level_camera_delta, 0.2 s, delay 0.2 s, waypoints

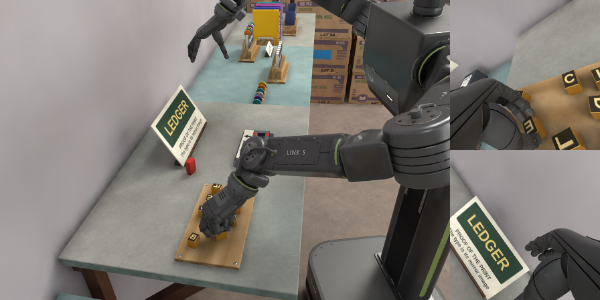R -67 394 1050, 0 100 0, -100 0 -8, 81, tips 13 -10 103, 18 89 104, 3 90 105, -11 90 102, -24 88 86. L -45 604 573, 0 100 0, 95 0 31, 21, tips 12 -21 105, 20 -55 106, 6 -56 106, -8 -34 55, -18 -33 50. Base. Camera 639, -3 57 82, 100 5 0

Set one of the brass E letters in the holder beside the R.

R500500500 L501501500500500500483t502485496i499507498m499506498r500500498l501500498 B500501500
